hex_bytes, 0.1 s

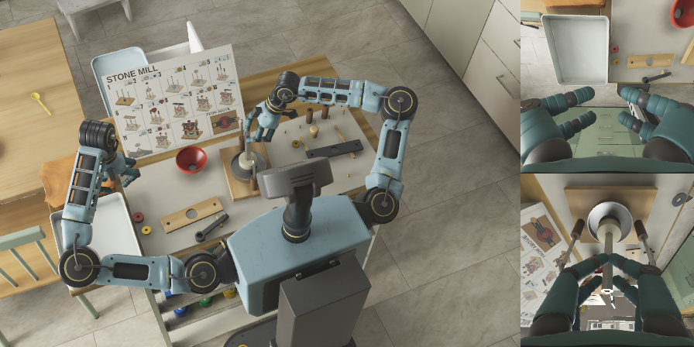R -11 1450 1093, -42 90 -8, 26 4 -97, 0, tips 18 -4 131, 19 9 131, -19 15 131, -19 -14 131. L -375 1349 853, 0 100 0, 92 0 39, 28, tips 19 23 110, 19 -22 109, -19 -22 109, -19 22 109. Base. Camera 1649, 0 83 55, 100 -1 0

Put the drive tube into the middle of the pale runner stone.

81380E821800800800FFF800800800800800800800800800800800800800800800800800800BD9800800800800800800800800800800800800800800800
